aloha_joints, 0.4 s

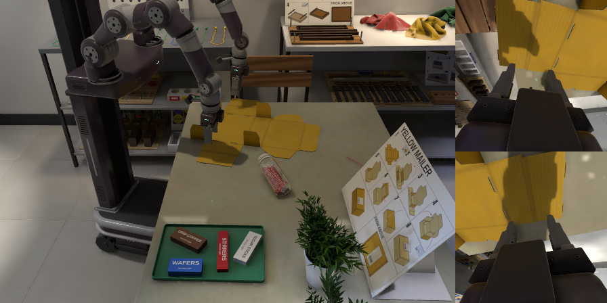R joints 5 46 17 91 12 31 -16, 465 -196 834, -8 12 -99, 0 -99 -12, 60. L joints 4 47 15 93 12 30 -15, 461 195 833, -8 -11 -99, 1 -99 11, 60. Torso joints 711. Base. Camera 890 -1396 1628, -24 79 -57, 96 27 -3
[0.076, 0.817, 0.262, 1.631, 0.216, 0.528, -0.261, 0.64, 0.080, 0.801, 0.302, 1.586, 0.216, 0.548, -0.278, 0.64, 0.711, 0.000, 0.000, 0.000]

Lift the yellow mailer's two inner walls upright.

[0.169, 0.914, 0.267, 1.535, 0.157, 0.445, -0.300, 0.64, 0.172, 0.899, 0.308, 1.488, 0.171, 0.460, -0.331, 0.64, 0.711, 0.000, 0.000, 0.000]
